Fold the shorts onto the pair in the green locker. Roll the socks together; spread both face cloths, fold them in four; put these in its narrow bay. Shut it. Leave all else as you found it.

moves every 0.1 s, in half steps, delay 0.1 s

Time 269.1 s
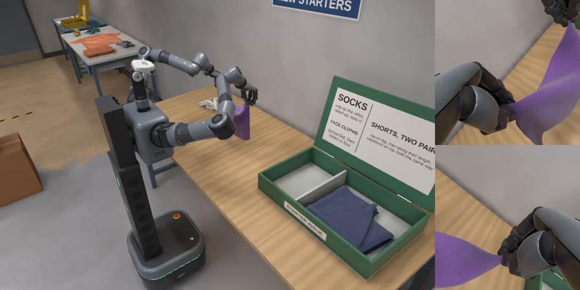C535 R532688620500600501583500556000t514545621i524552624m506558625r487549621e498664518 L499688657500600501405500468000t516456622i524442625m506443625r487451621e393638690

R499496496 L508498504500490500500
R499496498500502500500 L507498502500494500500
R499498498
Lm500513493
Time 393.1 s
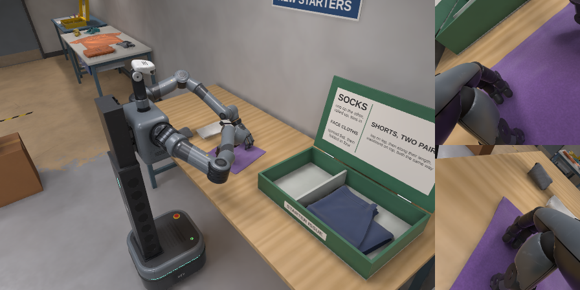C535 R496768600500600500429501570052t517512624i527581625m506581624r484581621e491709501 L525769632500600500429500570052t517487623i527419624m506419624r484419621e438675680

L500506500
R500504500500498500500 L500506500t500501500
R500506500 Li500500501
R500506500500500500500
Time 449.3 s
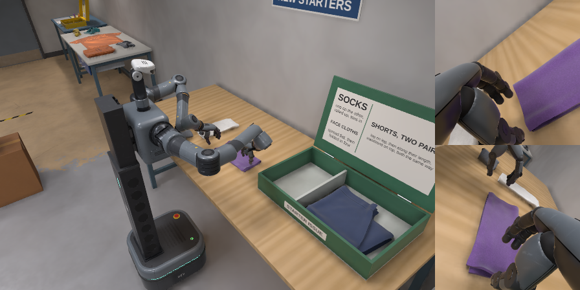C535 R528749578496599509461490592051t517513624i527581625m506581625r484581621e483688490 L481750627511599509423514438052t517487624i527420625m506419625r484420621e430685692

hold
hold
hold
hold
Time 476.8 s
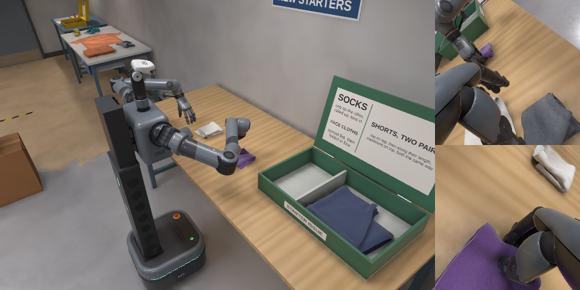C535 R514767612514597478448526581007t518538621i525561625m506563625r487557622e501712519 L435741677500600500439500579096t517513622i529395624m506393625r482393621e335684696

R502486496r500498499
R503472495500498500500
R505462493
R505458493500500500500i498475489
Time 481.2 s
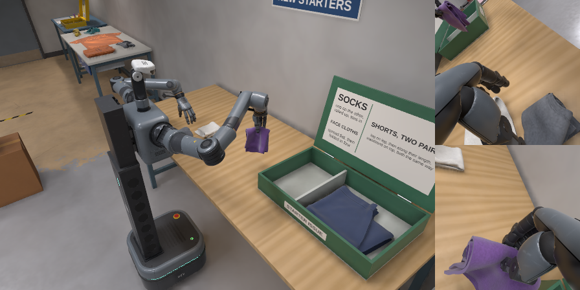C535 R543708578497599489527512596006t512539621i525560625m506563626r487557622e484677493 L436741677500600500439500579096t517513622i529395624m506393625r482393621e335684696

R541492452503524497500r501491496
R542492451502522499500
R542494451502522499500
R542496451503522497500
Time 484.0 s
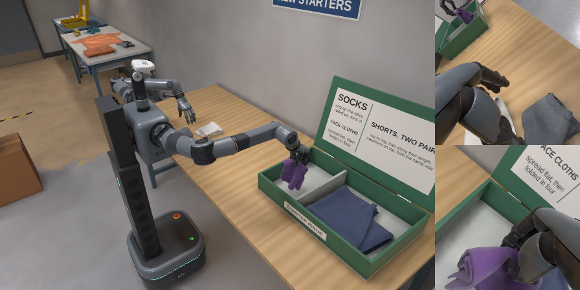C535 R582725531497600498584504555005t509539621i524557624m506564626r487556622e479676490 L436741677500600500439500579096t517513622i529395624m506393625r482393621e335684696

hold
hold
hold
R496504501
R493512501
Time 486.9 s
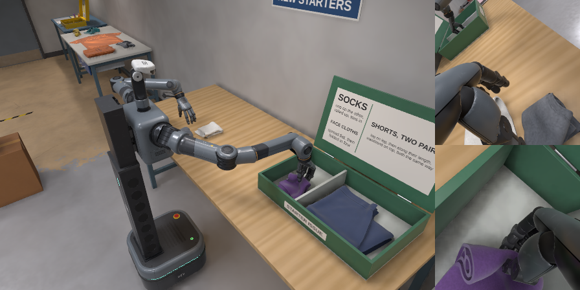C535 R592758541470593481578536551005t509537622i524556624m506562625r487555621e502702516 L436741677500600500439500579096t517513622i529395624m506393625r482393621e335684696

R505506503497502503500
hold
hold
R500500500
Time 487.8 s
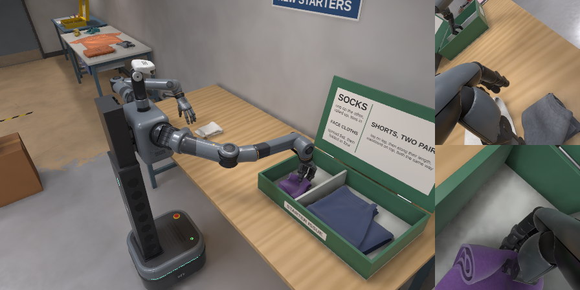C535 R593759541469593480578537551005t509537622i524555624m506562626r487554621e503702519 L436741677500600500439500579096t517513622i529395624m506393625r482393621e335684696

R507502505t509512497i500496498m500493497r500502499
R511502509500502500500t508494501i501509500m500503499r499509500
R513500510502502499500t508498501i500504500m500498498r500504500
R517498511503500495500t507493501i501507500m500502499r499509500
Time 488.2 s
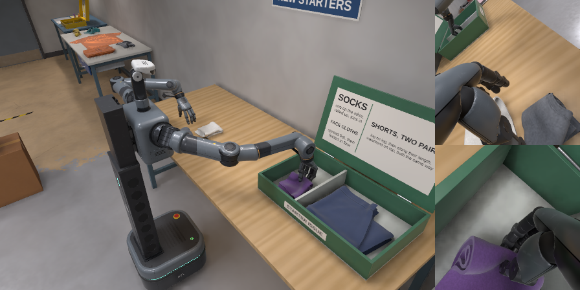C535 R595759543469593481578536551015t515531623i525563625m506564625r486561621e504703523 L436741677500600500439500579096t517513622i529395624m506393625r482393621e335684696

R517496511504500492500t504497500i500503500m500501499r500504500
R520496514507500489500t503491500i501509500m500507499r499508500
R523496515508500488500t501496499i500502500m500503499r500501500
R526492515508500488500t500492499i500505500m500506500r499506500
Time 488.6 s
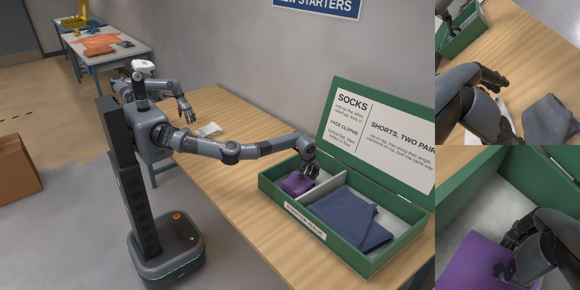C535 R600759546476596485580529552029t519524624i526569625m506568624r486568621e505703525 L436741677500600500439500579096t517513622i529395624m506393625r482393621e335684696

R526486515508500488500t498492500i501508500m500509501r499510500
R522476513507500486500t498490500i501512500m500512500r499512500
R517466511508500485500m500509500r499509500
R510456505510500484500t499496500
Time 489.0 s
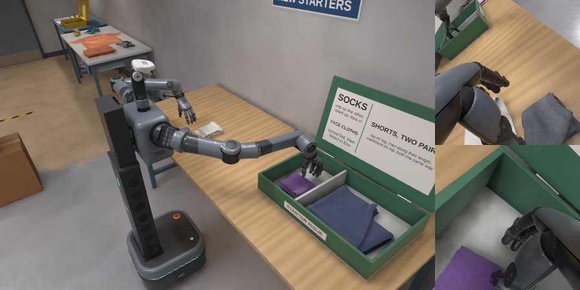C535 R605754549485598490583517554049t518514623i527580625m506580624r485579621e505702525 L436741677500600500439500579096t517513622i529395624m506393625r482393621e335684696

R503448500510500484500
R496438495511500485500
R490432495510500487500e480470446
R485428492508502491500e480466451
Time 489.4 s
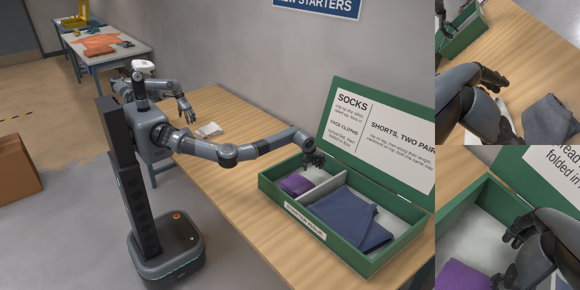C535 R605741549497600497584504555052t517512623i527581625m506581624r484581621e501699513 L436741677500600500439500579096t517513622i529395624m506393625r482393621e335684696

R484434490505500493500
R491460492
R497486497502500499500
hold
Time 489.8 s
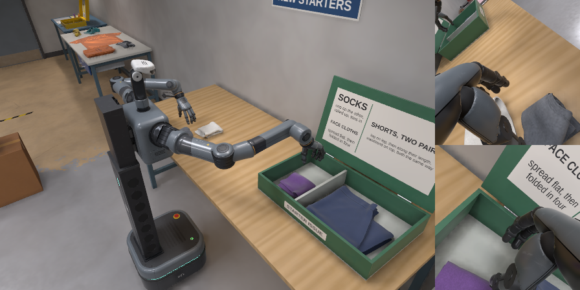C535 R602732548500600500584500554052t517512623i527581625m506581624r484581621e498695508 L435741677500600500439500579096t517513622i529395624m506393625r482393621e335684696

hold
R488494513 L497500503
R471484527501498502500 L495500504
R455476543 L494500505e497500500
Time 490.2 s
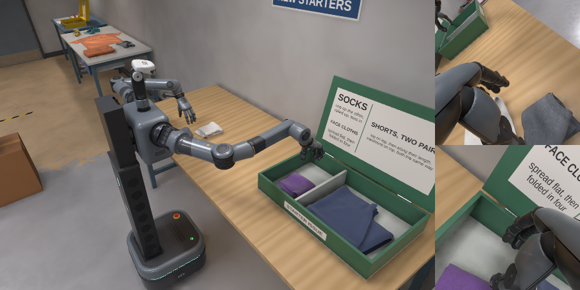C535 R600731550500600500584500555052t517512623i527581625m506581624r484581621e497694506 L435741677500600500439500579096t517513622i529395624m506393625r482393621e335685696

R445472552498498501500 L494500508e496496495
R440474559498496501500 L492500509e495498497
R439476562500496503500 L492500509e494500492
R439484564500496503500 L492500509e495498494
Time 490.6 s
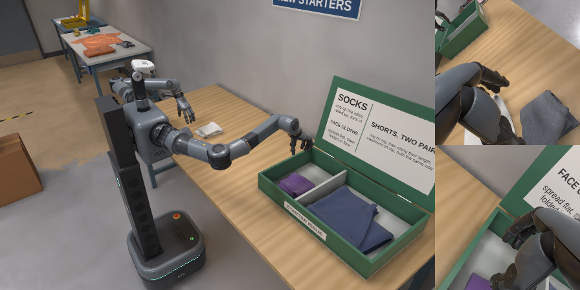C535 R587726563499600499583501556052t517512623i527581625m506581624r484581621e493690501 L434741679500600500439500579096t517513622i529395624m506393625r482393621e334684695

R441490566 L492500509e495498497
R441498566500498503500 L492500509500498500500e495500497
R441500566500498503500 L492500509e493498495
R442504568 L492500509e495494494
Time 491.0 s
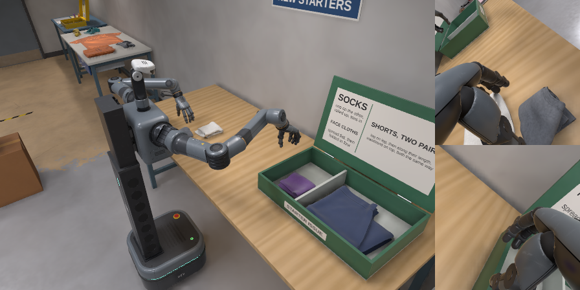C535 R574725577498600499582503558052t517512623i527581625m506581624r484581621e492689500 L432741681500600500438500579096t517513622i529395624m506393625r482393621e332684693

R443504569500496503500 L492500509e492498494
R443506569 L492500509e496498495
R443506569 L493500511500498500500e496496495
R440508569498498501500 L491500511e496496495
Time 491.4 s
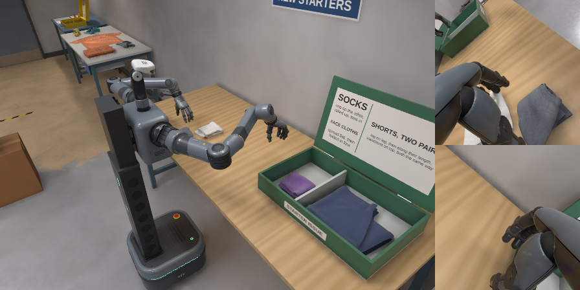C535 R562726591497600498581504559052t517512623i527581625m506581624r484581621e494691502 L431741683500600500438500578096t517513622i529395624m506393625r482393621e331683692

R442506568 L491498511e491496492
R443510569498498501500 L491500511e492498494
R444510571500498503500 L493500511500498500500e496496495
R444512571500498503500 L493500511e496492495
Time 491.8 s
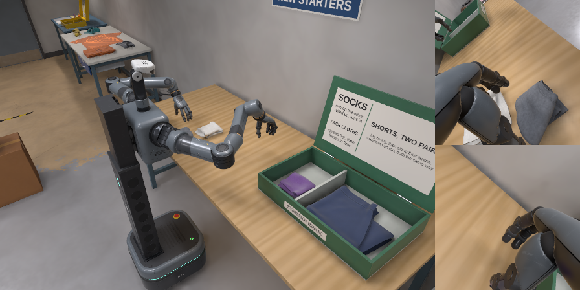C535 R550728606496600497580505560052t517512623i527581625m506581624r484581621e499695509 L429741685500600500437500578096t517513622i529395624m506393625r482393621e330683691

R446512569498498501500 L492500509
R443510569498498501500 L491500511
R444510571 L491500511501498502500e496494495
R444510571500498503500 L492500509e497494497
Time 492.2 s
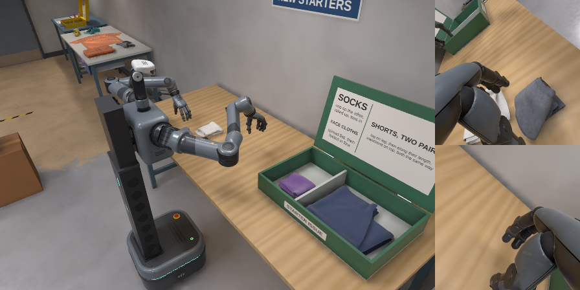C535 R538730621495600496579506561052t517512623i527581625m506581624r484581621e504700520 L427741688500600500436500577096t517513622i529395624m506393625r482393621e328682690

R446512569 L492500509500498500500e495492494
R447514571498500501500 L492500509e496500495
R446512572498502501500 L492500509e492504494
R446512572 L492500512500498500500
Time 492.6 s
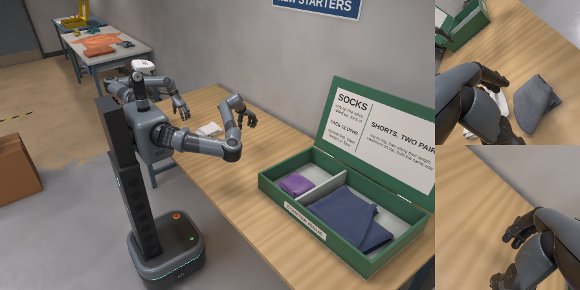C535 R526733636493600495579508561052t517512623i527581625m506581624r484581621e507703534 L425741689500600500436500576096t517513622i529395624m506393625r482393621e327682689

R447514571500502503500 L491500511
R447514571500502503500 L491500511500498500500
R447514571498504501500 L492500509
R447516571498504501500 L492500509500498500500
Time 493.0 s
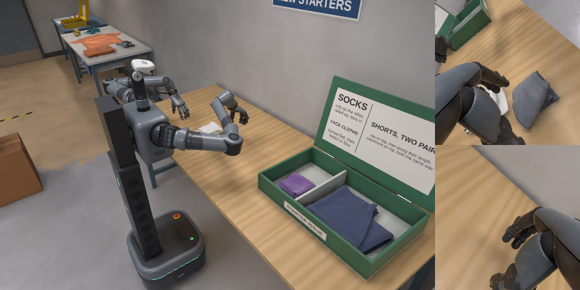C535 R515736651492600495580510559052t517512623i527581625m506581624r484581621e508706550 L424741692500600500434500576096t517513622i529395624m506393625r482393621e326683688

R447516571498502501500 L491500511e495496494
R447518571498502501500e488500576 L491500511500498500500e496492498
R447520571500504503500e482498575 L492498509e496492495
R450522571500504503500 L494498508500498500500
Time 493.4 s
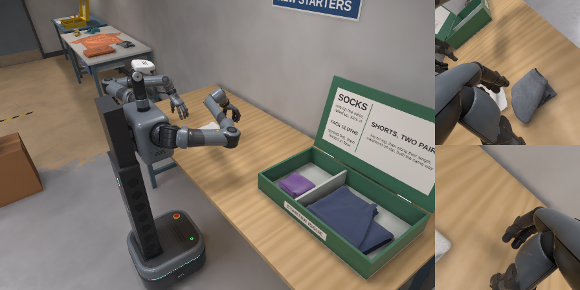C535 R504740667490599493582512557052t517512623i527581625m506581624r484581621e505707567 L422741694500600500433500575096t517513622i529395624m506393625r482393621e325682687

R449524570 L494500508500498500500
R450526568498502501500 L494500508500498500500
R450528568498504501500 L494500505500498500500
R452536564500506503500 L494500505
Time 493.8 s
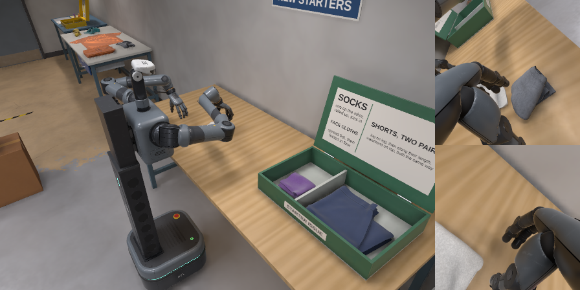C535 R493745682488599492583514555052t517512623i527581625m506581624r484581621e497708583 L420741696500600500432500574096t517513622i529395624m506393625r482393621e324682686

R455542559501506502500 L495500504
R468534543501504502500
R481524527 L498500501
R490516513500502500500
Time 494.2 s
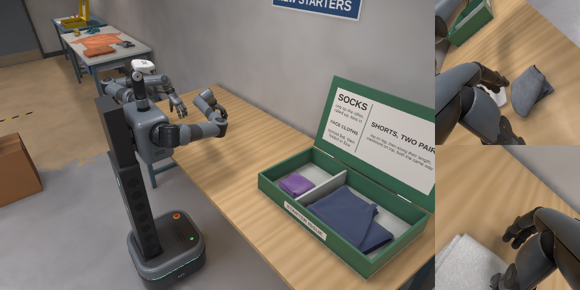C535 R486753692487599492584516552052t517512623i527581625m506581624r484581621e490710592 L420741696500600500432500574096t517513622i529395624m506393625r482393621e324682685

R492510509
hold
R498502501
hold
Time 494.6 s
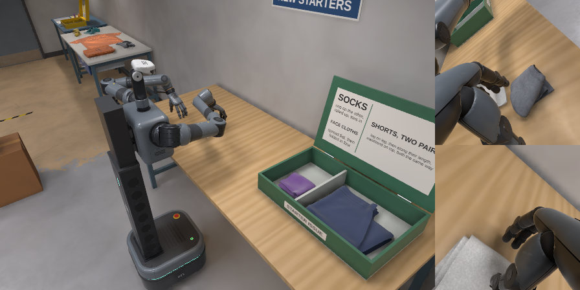C535 R485754693487599492584515551052t517512623i527581625m506581624r484581621e489710594 L420741696500600500432500574096t517513622i529395624m506393625r482393621e324682685

hold
R502506499e503496500
R503512500
R503518500
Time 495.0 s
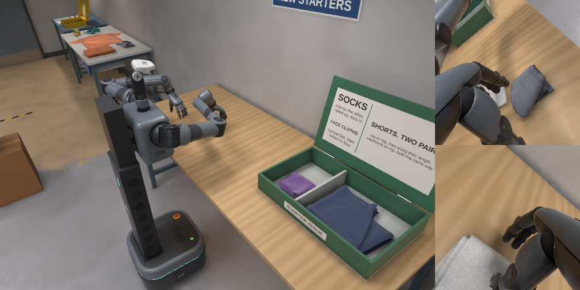C535 R485755693487599492584515551052t517512623i527581625m506581624r484581621e489710594 L420741696500600500432500574096t517513622i529395624m506393625r482393621e324682685

R501522502
R500524500
R502524499
R502526499
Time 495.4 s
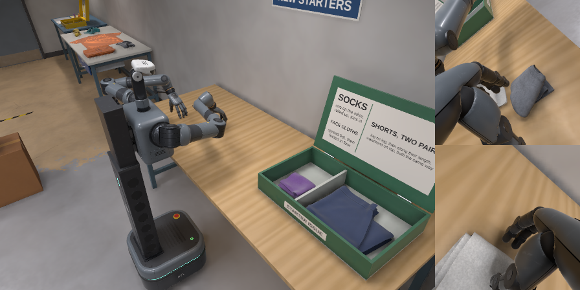C535 R486760693487599492584516551052t517512623i527581625m506581624r484581621e488712593 L420741696500600500432500574096t517513622i529395624m506393625r482393621e324682685

R502524499
R502518499
R502512499
R499508498
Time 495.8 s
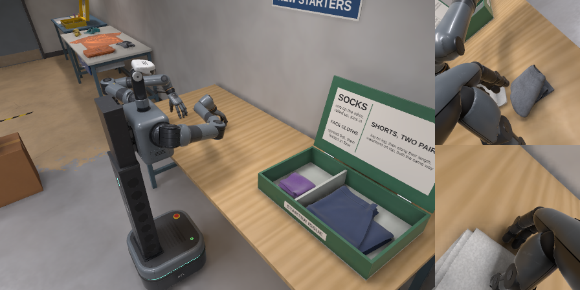C535 R486765693487599492584516551052t517512623i527581625m506581624r484581621e488714593 L420741696500600500432500574096t517513622i529395624m506393625r482393621e324682685

R499504498
R500502500
hold
hold
hold
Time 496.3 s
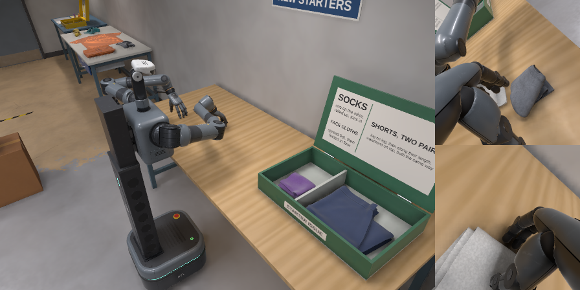C535 R486765693487599492584516551052t517512623i527581625m506581624r484581621e488714593 L420741696500600500432500574096t517513622i529395624m506393625r482393621e324682685

hold
R499502498
R499506498
R500508500
R500506500
R499504498
